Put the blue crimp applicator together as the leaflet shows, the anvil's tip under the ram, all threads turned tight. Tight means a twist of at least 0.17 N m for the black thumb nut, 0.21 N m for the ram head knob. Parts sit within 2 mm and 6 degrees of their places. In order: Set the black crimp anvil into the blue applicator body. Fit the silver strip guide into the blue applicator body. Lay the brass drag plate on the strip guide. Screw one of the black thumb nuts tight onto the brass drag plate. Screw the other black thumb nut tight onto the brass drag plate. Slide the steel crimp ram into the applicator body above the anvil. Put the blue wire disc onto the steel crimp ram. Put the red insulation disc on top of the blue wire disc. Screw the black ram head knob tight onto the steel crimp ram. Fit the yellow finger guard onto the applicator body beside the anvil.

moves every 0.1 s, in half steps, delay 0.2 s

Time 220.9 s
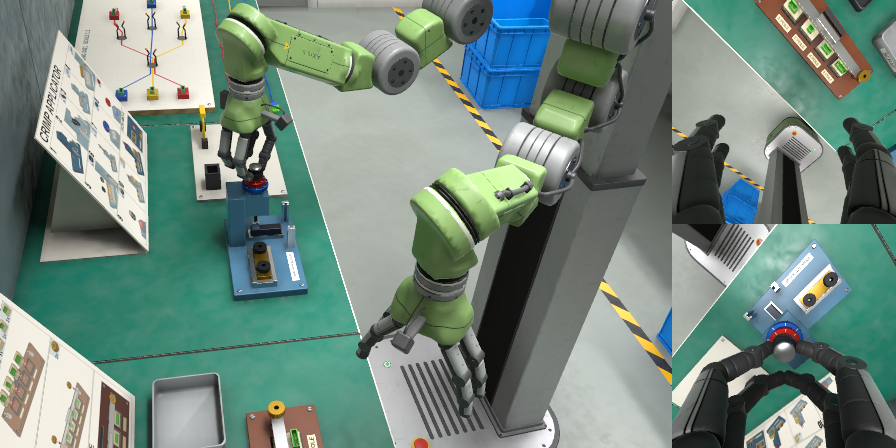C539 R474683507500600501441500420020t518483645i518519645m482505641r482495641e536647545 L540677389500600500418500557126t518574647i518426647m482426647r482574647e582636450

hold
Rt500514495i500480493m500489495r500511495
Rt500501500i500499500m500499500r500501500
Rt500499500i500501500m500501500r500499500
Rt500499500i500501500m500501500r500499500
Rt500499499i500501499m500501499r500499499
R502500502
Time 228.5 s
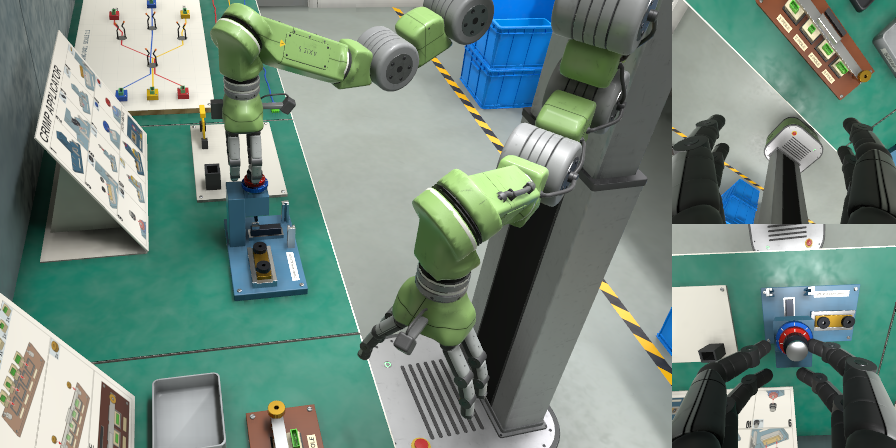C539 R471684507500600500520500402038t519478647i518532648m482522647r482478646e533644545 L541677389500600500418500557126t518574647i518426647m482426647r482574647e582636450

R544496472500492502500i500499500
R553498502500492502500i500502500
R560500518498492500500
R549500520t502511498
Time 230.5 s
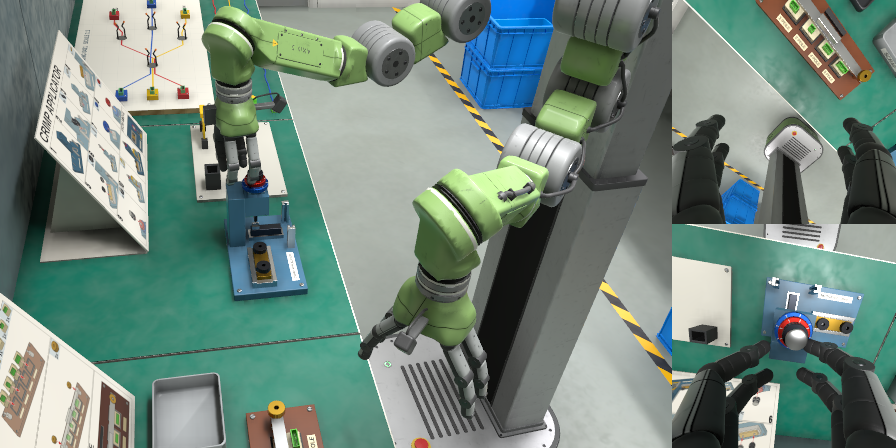C539 R468684503501600501538500408032t519478647i518526647m482522647r482479646e531641543 L541677389500600500418500557126t518574647i518426647m482426647r482574647e582636450

R555494511500492502500i500502500
R556500527500492500500t501505499
R538502538500494498500t501512497
R501500549500494498500t501512497
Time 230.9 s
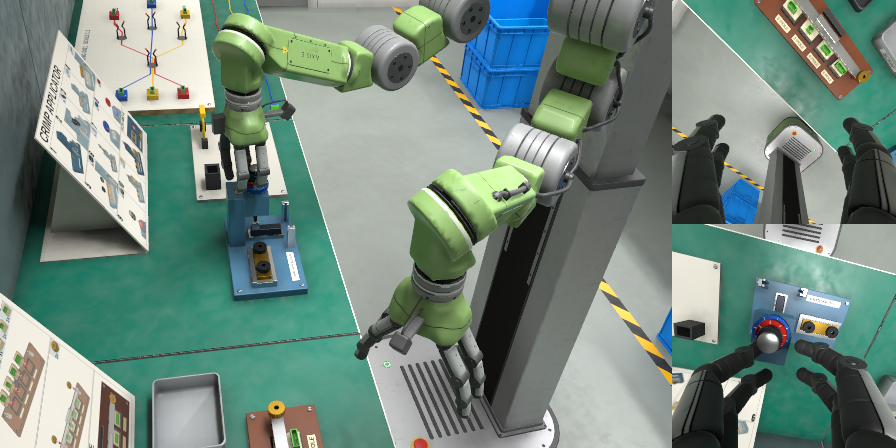C539 R474684499499600500544501410036t517468648i518520646m482522647r482478646e536643542 L540677389501600500418500557126t518574647i518426647m482426647r482574647e582636450

R469500543500492498500t500503499
R454500518500492498500t500499500
R451500489500492500500t500498501
R452500474500492502500t500498501i500497500
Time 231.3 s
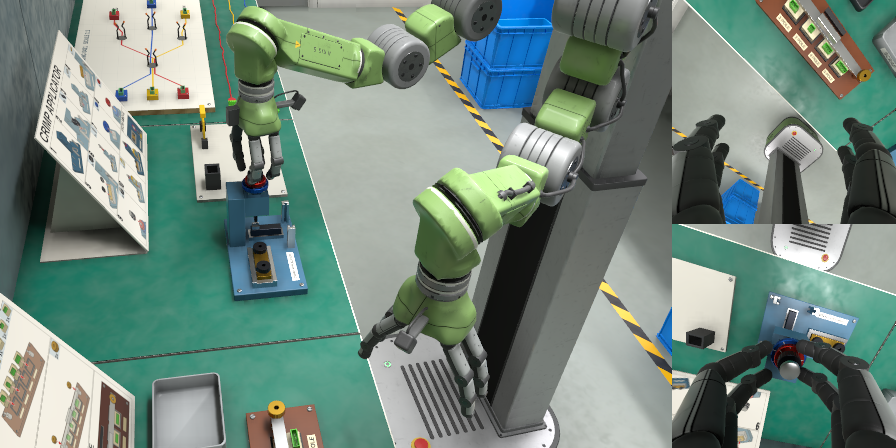C539 R477684507500600500549500413025t519481645i518522646m482523647r482478646e539644547 L541677389500600500418500557126t518574647i518426647m482426647r482574647e582636450

R473502462500494502500i500488499
R508500451500494502500i500486498
R538498461500492502500i500494499
R553496490500492502500i500499500
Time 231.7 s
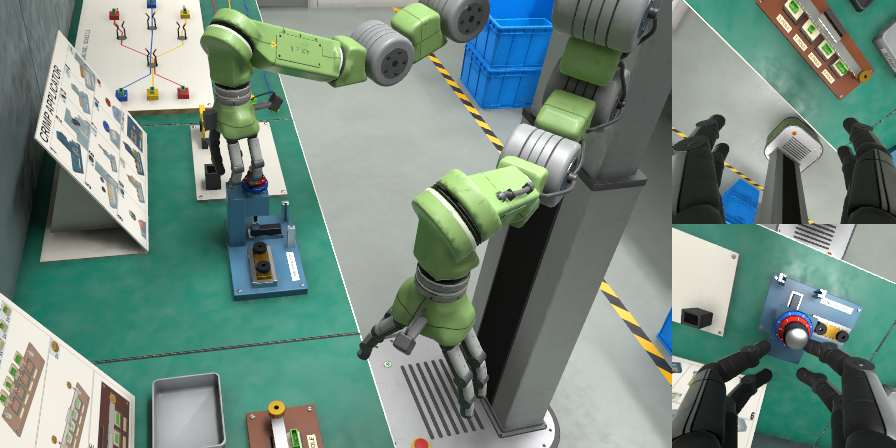C539 R469684502501600500554500416032t519478647i518526647m482522647r482478646e531641542 L540677389500600500418500557126t518574647i518426647m482426647r482574647e582636450

R553496518500492502500i500502500
R550500534498492498500t501505499
R530502545498492498500t502512498
R492500549500492498500t501513497
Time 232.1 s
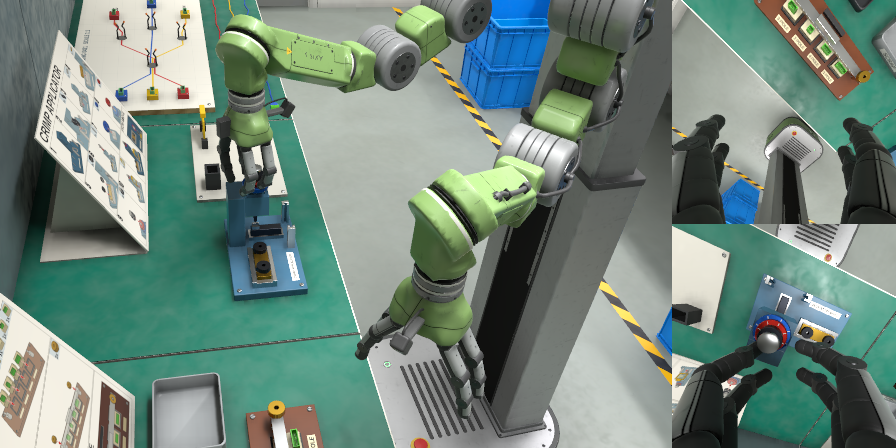C539 R475684498498600500559501419037t517468648i518521647m482522647r482478646e537643542 L540677389501600500418500557126t518574647i518426647m482426647r482574647e582636450

R462500538502494498500t500504499
R452500507500494498500t500499500
R455502481500492500500
R459500468500492502500
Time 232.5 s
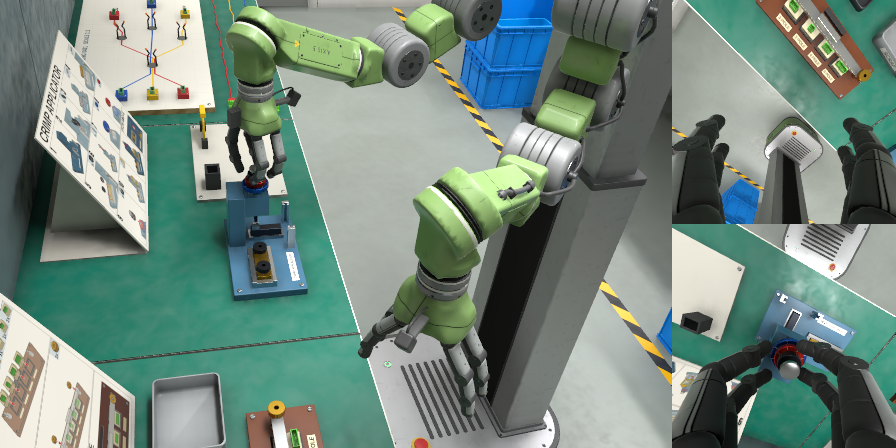C539 R476684507500600500564500423025t519481646i518522646m482523647r482478646e538643546 L541677389500600500418500557126t518574647i518426647m482426647r482574647e582636450

R477502461502492502500i500488498
R508500459500492502500i500486498
R538498473500492502500
R553496500498492502500i500499500
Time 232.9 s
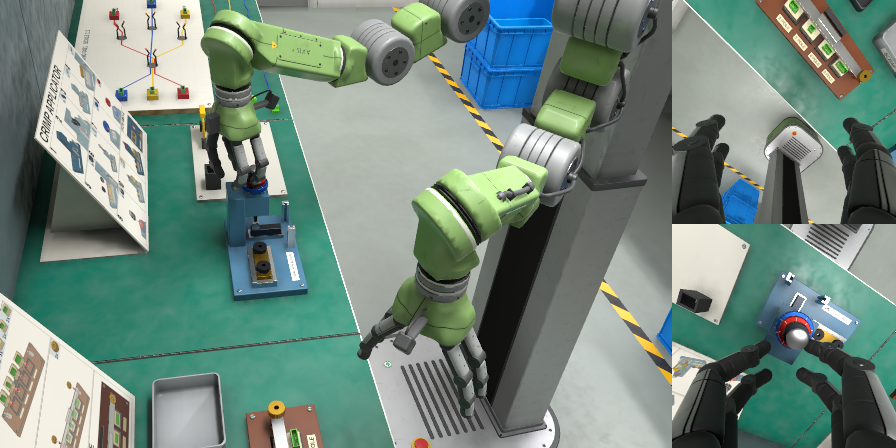C539 R469684501501600500568500427032t519478646i518526647m482522647r482478646e531640541 L540677389500600500418500557126t518574647i518426647m482426647r482574647e582636450

R552496526498492502500
R539500542500492500500i500503501
R520502545500492498500t501509498
R493500537500494498500t500508498i500501500
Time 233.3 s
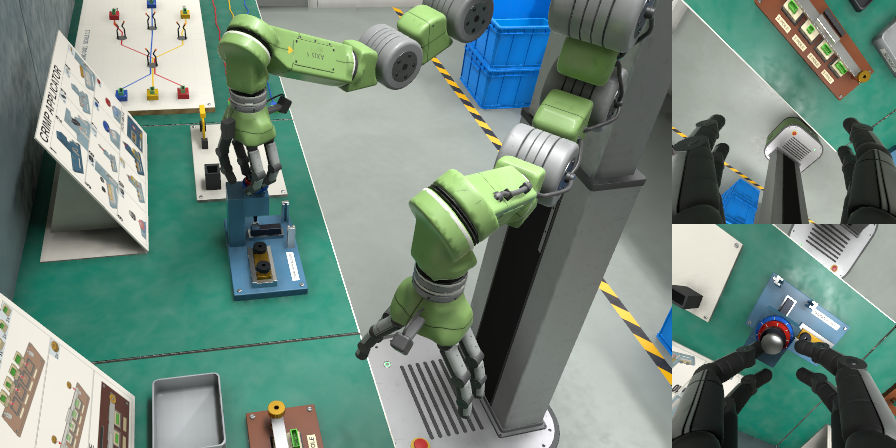C539 R476684499499600500573501431034t518470648i518520646m482522647r482478646e537642543 L540677389501600500418500557126t518574647i518426647m482426647r482574647e582636450

R472500519500494498500t500502500
R458502494500492498500
R460500474500492500500t500499501
R471500458500492502500t500499500
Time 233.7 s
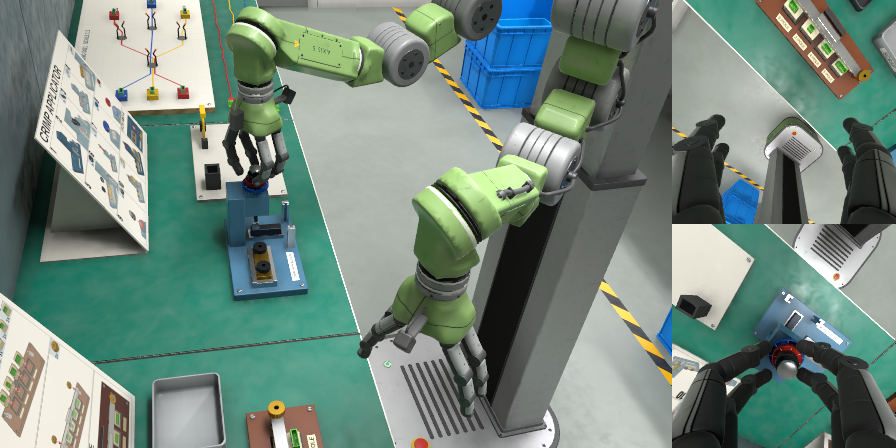C539 R477684506500600500576500435026t519480646i518522647m482522647r482478646e538643546 L541677389500600500418500557126t518574647i518426647m482426647r482574647e582636450

R488502455502492502500i500491499
R511500463500492502500i500490499
R535498486500492502500i500496500
R548496513498492502500i500499500
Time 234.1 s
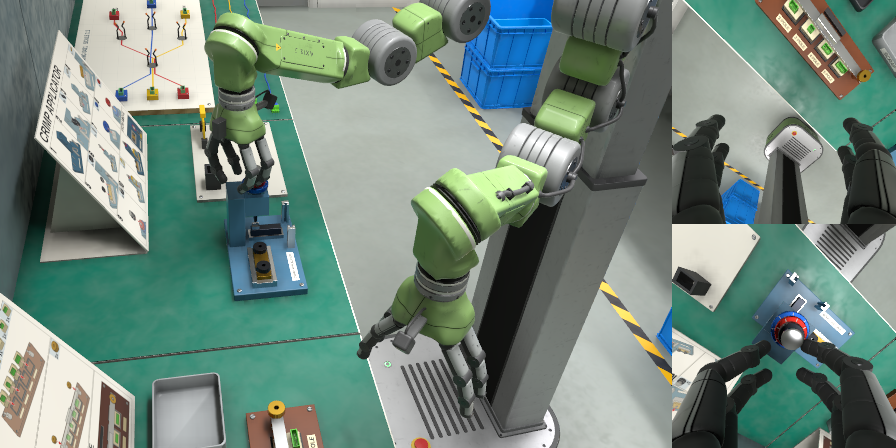C539 R471684498501600500580500440030t519478647i518524647m482522647r482478646e532640541 L540677389500600500418500557126t518574647i518426647m482426647r482574647e582636450

R544496535498492502500i500501500
R529500548500492500500
R513504549500494498500t501509498i500501500
R489500537500494498500t501509498
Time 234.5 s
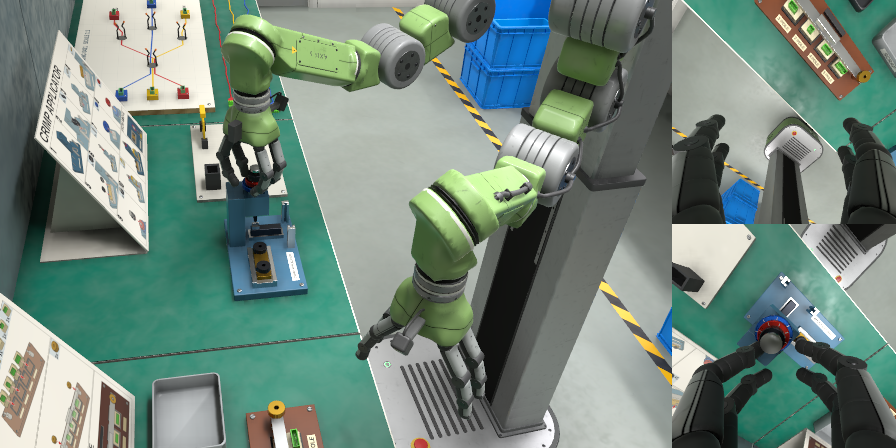C539 R477684498499600499584501446035t517470648i518521647m482522647r482478646e538642543 L540677389501600500418500557126t518574647i518426647m482426647r482574647e582636450

R469500512500492498500t500502500
R460500486500492498500
R466500467500492500500t500498500
R479500453502492502500t500499500
